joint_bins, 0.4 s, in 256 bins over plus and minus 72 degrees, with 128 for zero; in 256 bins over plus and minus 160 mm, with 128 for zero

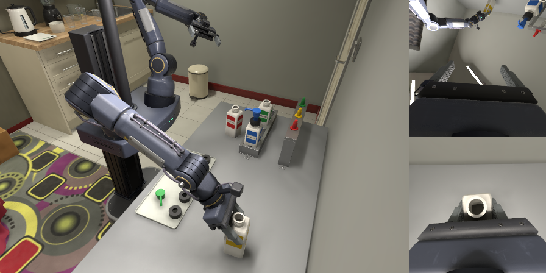R joints 31 47 21 71 -30 26 -12, 690 -385 110, 62 7 -78, 11 -99 0, 58. L joints 8 -30 -25 130 59 76 92, 293 206 405, 57 -82 -7, 74 55 -38, 110. Torso joints 526. Base. Camera 766 -763 722, -35 71 -62, 90 44 0

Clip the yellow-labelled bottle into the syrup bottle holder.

106 119 114 138 124 127 151 111 128 128 128 128 128 128 128 255 128 128 128 128
